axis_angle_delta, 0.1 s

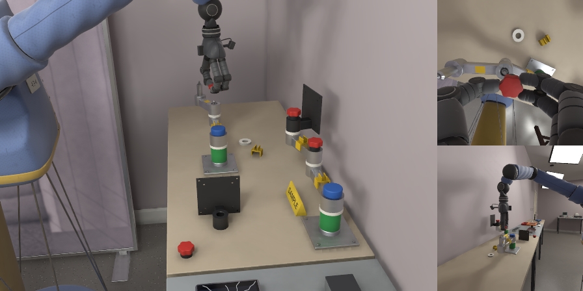R 697 88 209, 1 -6 -100, 25 -97 6, 28, tips 0 -27 157, 15 24 160, -15 23 160. Base. Camera 447 -1354 712, 16 88 -44, 98 -19 -3

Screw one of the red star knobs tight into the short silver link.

position: 0.0 1.4 -1.5; rotation: 0.23 0.02 0.97 0.4; gripper: 1.2; thumb: 0.0 1.5 -0.7; index: 0.0 -1.4 -0.6; middle: 0.0 -1.5 -0.7
